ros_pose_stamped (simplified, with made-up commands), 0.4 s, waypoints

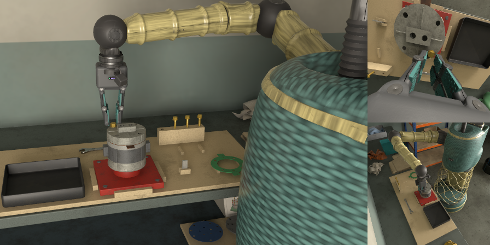R 699 -1 179, 1 0 -100, 53 85 1, 19. Base. Camera -247 658 642, 66 -65 -38, -69 -72 3
pose: {position: {x: 0.6994, y: -0.0012, z: 0.1793}, orientation: {x: 0.278, y: 0.961, z: 0.003, w: 0.003}}
gripper: {position: 0.0192}
base: {forward: 0.0000, left: 0.0000, turn_left: 0.000}

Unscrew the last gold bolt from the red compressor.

pose: {position: {x: 0.6970, y: -0.0062, z: 0.1794}, orientation: {x: 0.383, y: 0.924, z: 0.003, w: 0.003}}
gripper: {position: 0.0072}
base: {forward: 0.0003, left: 0.0000, turn_left: 0.000}
